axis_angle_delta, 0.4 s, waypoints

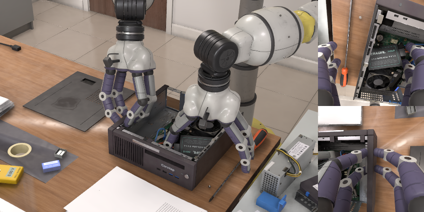R 998 123 81, 30 22 -93, 11 -98 -19, 10, tips 29 -18 233, 29 18 233, -29 20 233, -29 -7 233. L 938 378 44, -7 -1 -100, 31 -95 -1, 202, tips 30 116 234, 29 -115 234, -29 -116 235, -29 116 235. Camera 1924 924 930, -67 -50 -55, -61 79 2

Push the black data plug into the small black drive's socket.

right position: 0.1 0.0 0.3; rotation: 0.97 -0.17 -0.20 1.1; gripper: 0.0; thumb: 0.0 3.5 -2.0; index: 0.1 -3.8 -1.8; middle: 0.1 -3.5 -1.7; ring: 0.1 2.4 -1.1
left position: -0.2 0.5 -0.1; rotation: 0.79 0.58 0.19 0.9; gripper: 19.2; thumb: 0.0 -0.6 0.2; index: 0.0 0.0 0.0; middle: 0.0 0.0 0.0; ring: 0.0 -0.2 0.1
